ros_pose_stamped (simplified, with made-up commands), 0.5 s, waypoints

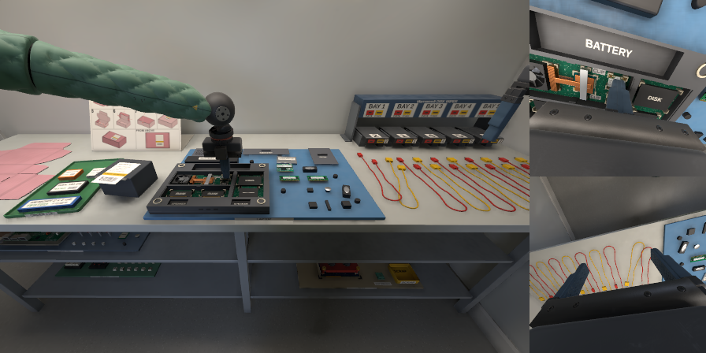R 523 -511 1104, 0 0 -100, 0 100 0, 110. L 701 125 896, 1 1 -100, 0 -100 -1, 0. Head 0 33. Camera 142 -2 1257, 83 0 -55, 0 -100 0
right_pose: {position: {x: 0.5228, y: -0.5111, z: 1.1036}, orientation: {x: 0.001, y: -1.000, z: -0.001, w: 0.001}}
right_gripper: {position: 0.1100}
left_pose: {position: {x: 0.7005, y: 0.1251, z: 0.8962}, orientation: {x: -1.000, y: 0.001, z: -0.005, w: 0.004}}
left_gripper: {position: 0.0000}
head: {pan: 0.001, tilt: 0.584}

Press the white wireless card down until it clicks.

right_pose: {position: {x: 0.5253, y: -0.5113, z: 1.1030}, orientation: {x: 0.001, y: -1.000, z: -0.001, w: 0.001}}
left_pose: {position: {x: 0.7018, y: 0.1231, z: 0.8932}, orientation: {x: -1.000, y: 0.001, z: -0.002, w: 0.001}}
